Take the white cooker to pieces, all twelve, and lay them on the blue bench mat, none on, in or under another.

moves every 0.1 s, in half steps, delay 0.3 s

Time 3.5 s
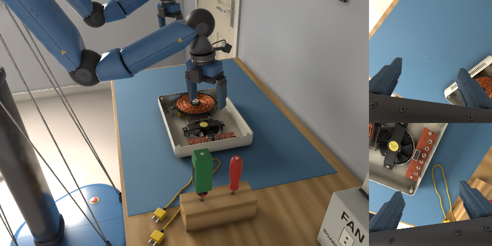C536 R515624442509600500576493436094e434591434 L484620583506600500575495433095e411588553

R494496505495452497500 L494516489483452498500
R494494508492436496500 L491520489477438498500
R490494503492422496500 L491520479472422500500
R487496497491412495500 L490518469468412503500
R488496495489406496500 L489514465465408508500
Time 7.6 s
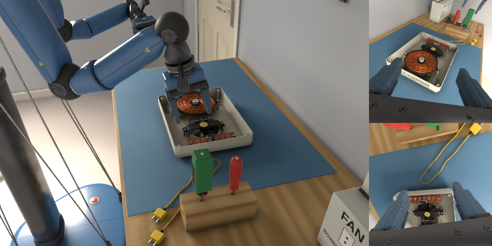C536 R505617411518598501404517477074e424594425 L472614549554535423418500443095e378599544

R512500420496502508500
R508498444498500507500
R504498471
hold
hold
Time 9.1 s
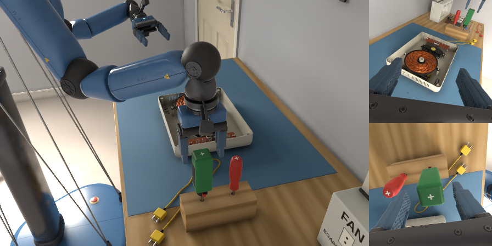C536 R509623381501600499403501476074e437587413 L472614549554535423418500443095e378599544

R497540500
R500522500
hold
hold
R500498500500500500460
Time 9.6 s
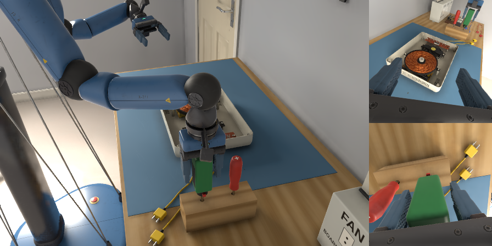C536 R508639381499600500403499476066e436588413 L472614549554535423418500443095e378599544

R500498500500500500460
R500500500500500500460
hold
R500500500500500500460
R500498500500500500460
R499494498500500500490
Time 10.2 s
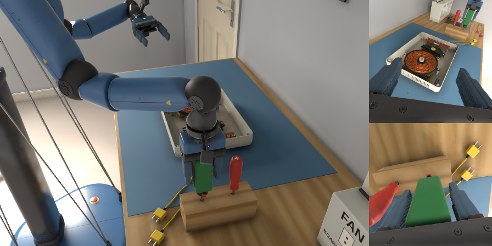C536 R508641381499600500403499476055e436588413 L472614549554535423418500443095e378599544

R499476498500500500490
R500454500500500500490
R498434501
R498422501
R498428501499500498500
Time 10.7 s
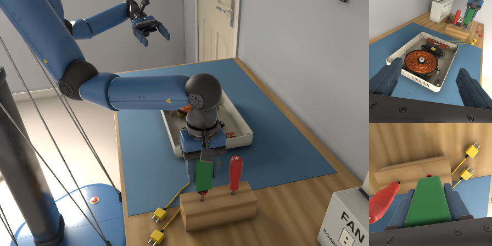C536 R509638381499600500403499476046e436588413 L472614549554535423418500443095e378599544

R497444503
R497468503499500498500
hold
hold
hold
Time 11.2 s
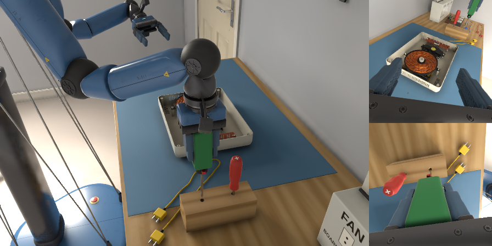C536 R508622381500600499403500476046e438586413 L472614549554535423418500443095e378599544

R490496526498500494500
R482496556497500490500
R478496580498500488500
R478496593498500488500
R479498597501500492500
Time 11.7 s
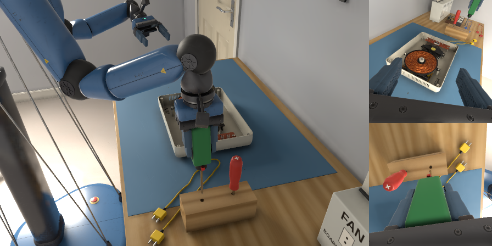C536 R507621385504600497403503476046e436588414 L472614549554535423418500443095e378599544

R484498596502500493500
R487498594503500495500
R487498594505500496500
R487498594506500498500
R489498594
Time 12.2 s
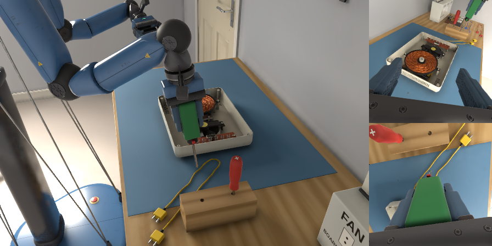C536 R501620410513599497404512476046e423595425 L472614549554535423418500443095e378599544

R494502593506500501500
R495506592505498503500
R500512585504498507500
R509520573502500509500
R517528546501500514500
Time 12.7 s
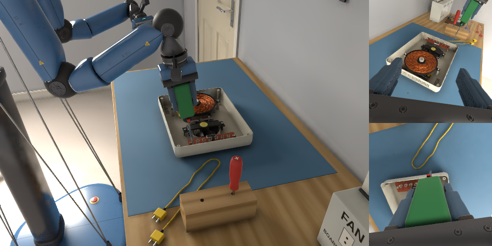C536 R498621436514599501404514477046e418597432 L472614549554535423418500443095e378599544

R518530519498500517500
R514518504499500511500
hold
hold
hold
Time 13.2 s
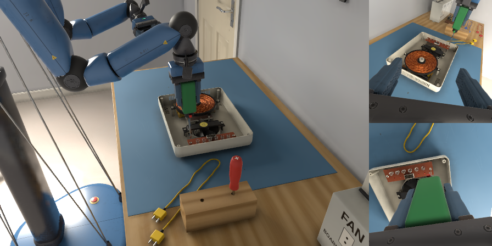C536 R501628449502600500403502476046e424594436 L472614549554535423418500443095e378599544

hold
hold
R500504500498500501500
R501512502
R501516504498502501500
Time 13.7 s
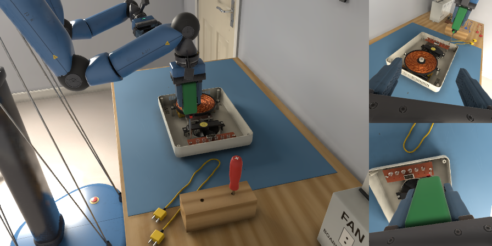C536 R502628449502600501403502476046e426594437 L471614549554535423418500443095e378599544

R498518501
R497520500
R500518500
R500518500
R500514500
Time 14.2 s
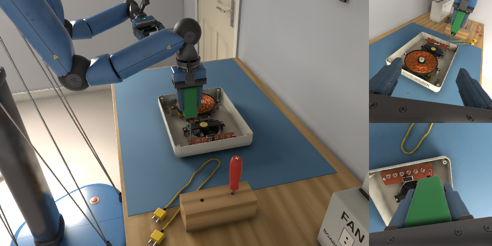C536 R502632450500600500403500477046e425594437 L472614549554535423418500443095e378599544

hold
hold
R499512498
hold
R499512498
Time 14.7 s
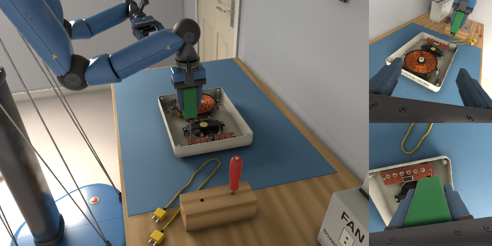C536 R502632450501600499403501477046e425594437 L471614549554535423418501443095e378599544

hold
hold
hold
hold
R499512498
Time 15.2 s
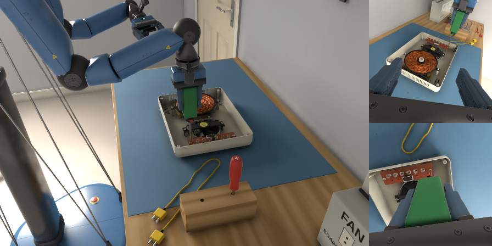C536 R502632450501600500403501477046e425594437 L471614549554535423418501443095e378599544

hold
hold
hold
hold
R500514500
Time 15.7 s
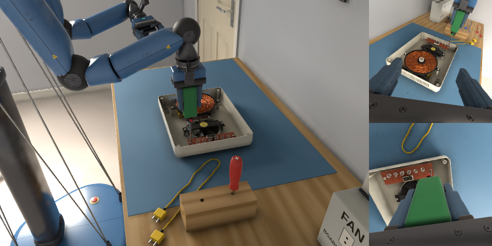C536 R502632450501600500403501477046e425594437 L471614549554535423418500443095e378599544

hold
R500514497
R500514497
R500514500
hold
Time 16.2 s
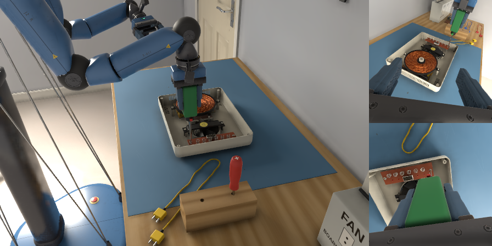C536 R502631450501600499403501477046e426594437 L471614549554535423418501443095e378599544

R499512498
hold
hold
hold
hold
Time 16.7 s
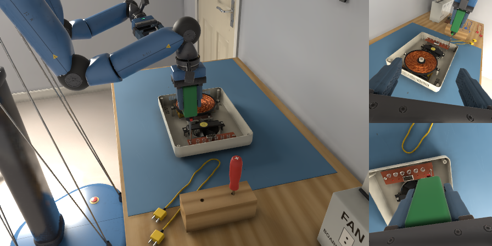C536 R502631450501600500403501477046e426594437 L471614549554535423418500443095e378599544

hold
hold
R499514498
hold
hold
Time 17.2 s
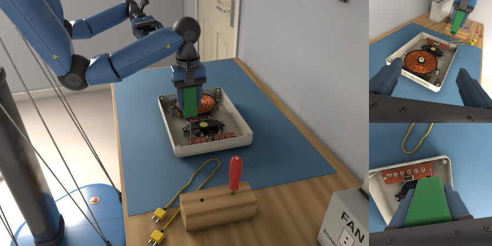C536 R502631450501600500403501477046e426594437 L471614549554535423418500443095e378599544

hold
R500488500500498500500
R508464501500498497500
R547460510500500500500
R586476520499500506500
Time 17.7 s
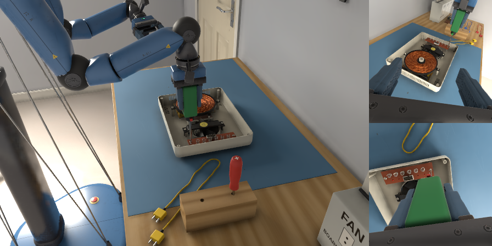C536 R502631450501600500403501477046e426594437 L471614549554535423418500443095e378599544

R604488526
R604494526
R602498523
R595500521
R567508515
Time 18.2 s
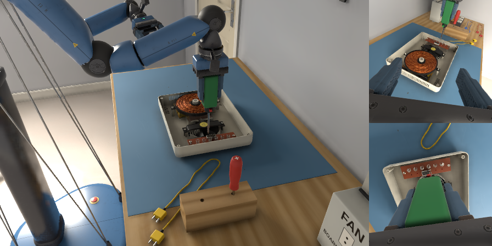C536 R520625454499600499403498477046e442586440 L472614549554535423418500443095e378599544

R538516508
R515512503
hold
hold
R497500500
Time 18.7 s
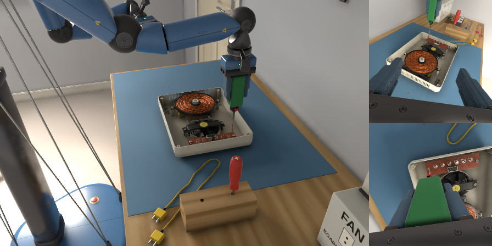C536 R538628458499600499403499476046e460571444 L472614549554535423418500443095e378599544

R500508500
R502514499502500499500
R500518500
R499518498
R497518500
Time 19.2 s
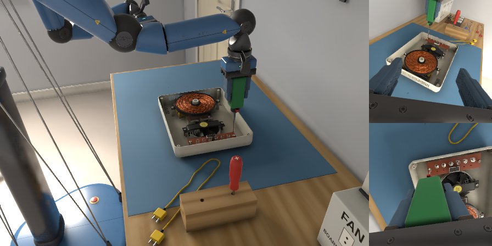C536 R539630459499600500403499476046e460570444 L472614549554535423418500443095e378599544

R497520500
R497518500
R500514500
hold
hold
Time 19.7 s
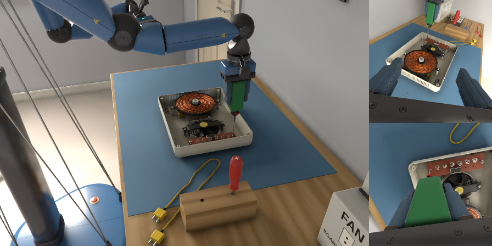C536 R539632459501600500403501477046e461570444 L471614549554535423418501443095e378599544

hold
hold
hold
R499514498
hold
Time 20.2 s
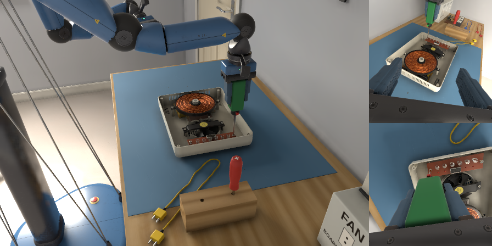C536 R539632459500600500403500477046e461570444 L471614549554535423418501443095e378599544

hold
hold
hold
R500514500
hold
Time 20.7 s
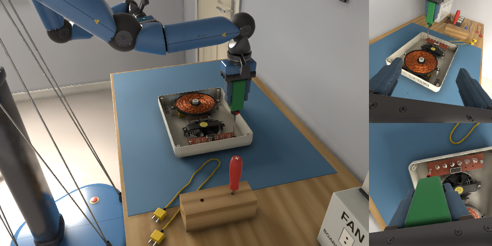C536 R539632459500600500403500477046e461570444 L471614549554535423418501443095e378599544

hold
hold
hold
hold
R497516500
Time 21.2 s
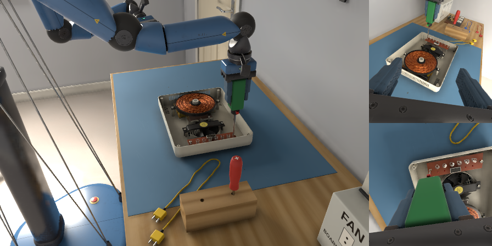C536 R539631459500600500403500477046e461570444 L471614549554535423418501443095e378599544

hold
hold
hold
R499516498
hold
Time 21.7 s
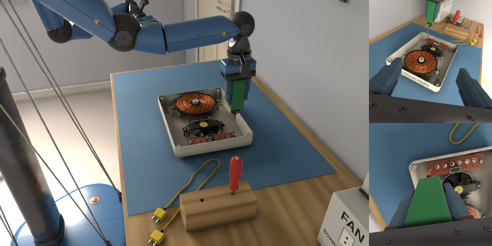C536 R539631459500600500403500477046e461570444 L471614549554535423418501443095e378599544

hold
hold
R497496503
R493476511
R485468538
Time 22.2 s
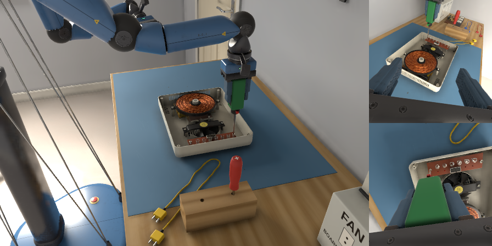C536 R539631459500600500403500477046e461570444 L471614549554535423418501443095e378599544

R474472566
R467484579
R470494577
R479510553
R490522526
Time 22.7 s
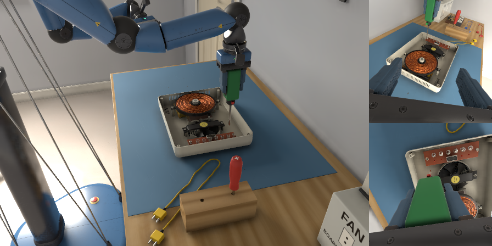C536 R535626468500600500403500476046e458572447 L472614549554535423418500443095e378599544

R496516508
R500504500
hold
hold
hold
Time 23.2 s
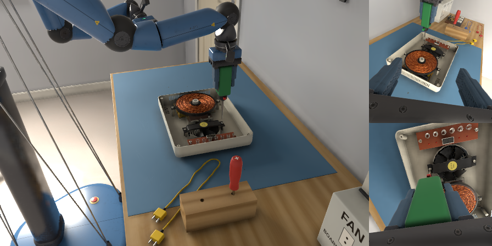C536 R531630479500600500403500477046e455573452 L472614549554535423418500443095e378599544

R498496501
R498496501
R498496501
hold
hold
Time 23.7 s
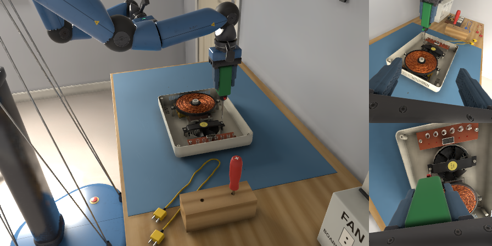C536 R531629478500600500403500476046e455573452 L472614549554535423418500443095e378599544

hold
R498498501
R500506500
R500514500498500501500
R500518500
R500518500
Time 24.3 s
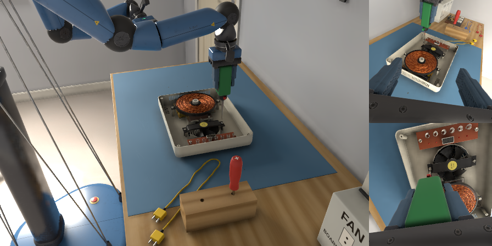C536 R531630479500600500403500476046e455573452 L472614549554535423418500443095e378599544

R499518498
R497520500
hold
R499516498
hold
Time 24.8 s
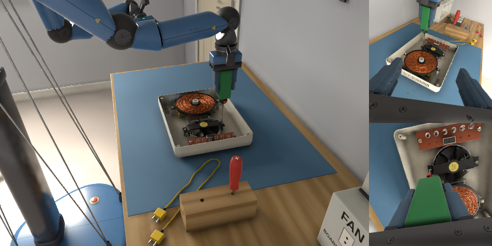C536 R531633479499600500403499476046e456572453 L471614549554535423418500443095e378599544

R499516498
hold
hold
R497514500
R499514498
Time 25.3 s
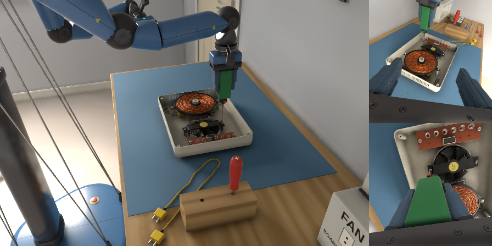C536 R531633479499600499403499477046e456572453 L471614549554535423418500443095e378599544

hold
R499514498
hold
hold
hold
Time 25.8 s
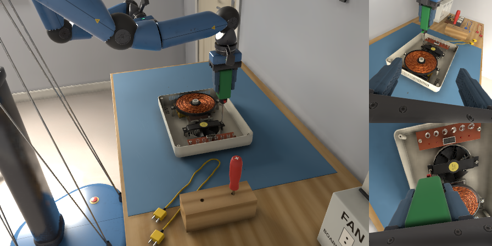C536 R531633479500600499403499477046e456572453 L471614549554535423418500443095e378599544

hold
hold
hold
R499514498
hold
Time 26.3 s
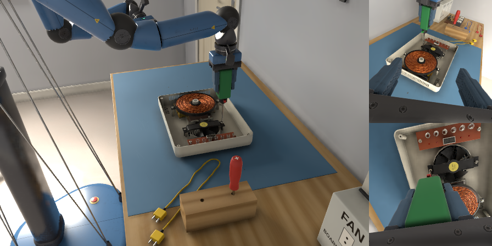C536 R531633479500600499403500477046e456572453 L471614549554535423418501443095e378599544

hold
R499514498
hold
hold
hold
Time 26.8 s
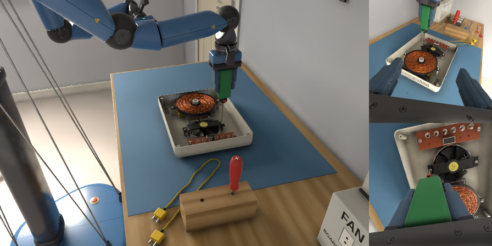C536 R531632479500600499403500477046e456572453 L471614549554535423418501443095e378599544

hold
hold
hold
hold
R492494496
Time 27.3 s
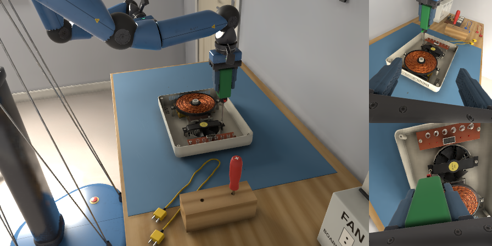C536 R531632479500600500403500477046e456572453 L471614549554535423418501443095e378599544

R481476495
R453470490
R424478483
R406490477
R403494476
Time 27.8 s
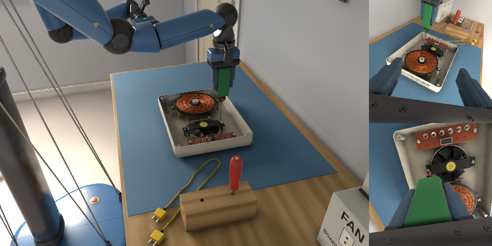C536 R529629478500600500403500476046e454575452 L472614549554535423418500443095e378599544

R407496478
R417500481501500502500
R439508486
R461512491
R482508497
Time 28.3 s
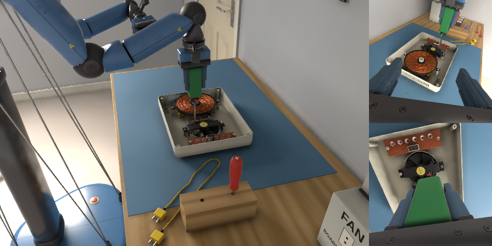C536 R504627472500600500403500476046e434589446 L471614549554535423418500443095e378599544

hold
hold
hold
hold
hold
R500498497
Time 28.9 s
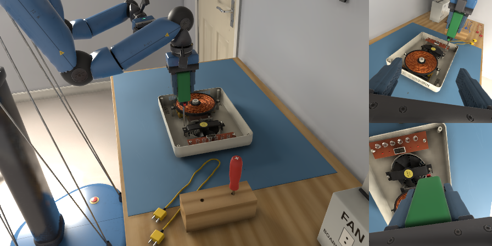C536 R497629470499600500403499476046e425593443 L472614549554535423418500443095e378599544

hold
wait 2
R498502501
R498510504499500498500
R498516504
R498518501
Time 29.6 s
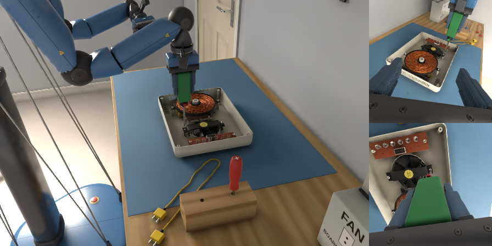C536 R497630470499600500403500476046e425593443 L472614549554535423418500443095e378599544

R497516500
R497516500
hold
R499514498
R500512500
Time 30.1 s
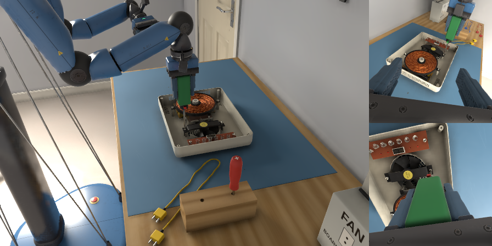C536 R497633471500600500403500477046e424594443 L471614549554535423418500443095e378599544

hold
hold
R499512498
hold
R499512498
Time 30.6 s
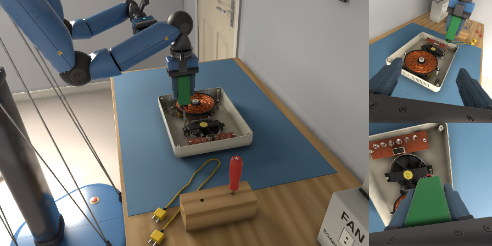C536 R497633471500600499403500477046e424594443 L471614549554535423418500443095e378599544

hold
R499512498
hold
R499512498
hold
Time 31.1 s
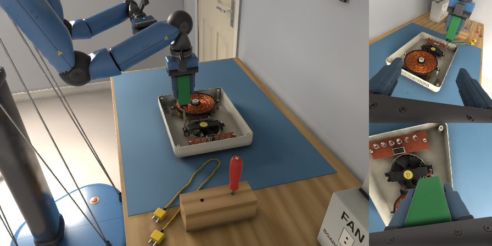C536 R497632471501600500403500477046e424594443 L471614549554535423418501443095e378599544

hold
R500512500
hold
hold
R499512498
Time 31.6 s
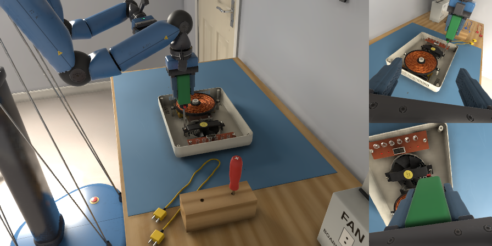C536 R497632471501600500403501477046e425594443 L471614549554535423418501443095e378599544

hold
hold
hold
R499512498
hold
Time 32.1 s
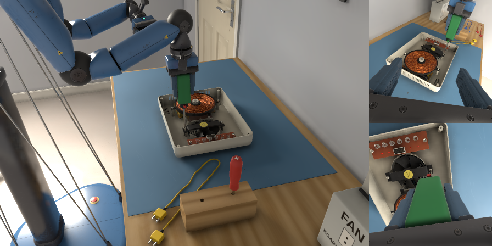C536 R497632471501600500403501477046e425594443 L471614549554535423418500443095e378599544

hold
hold
R497488500500500500500
R493464504500500497500
R480456529504500492500
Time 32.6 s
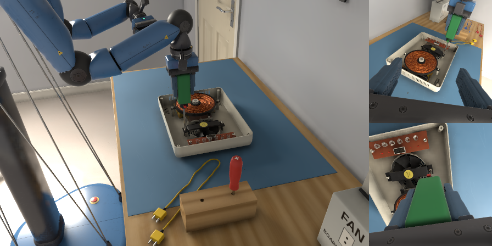C536 R497632471501600500403501477046e425594443 L471614549554535423418500443095e378599544

R462464557505500491500
R457480577503500495500
R463490587503500500500
R470496589
R476500584501500504500
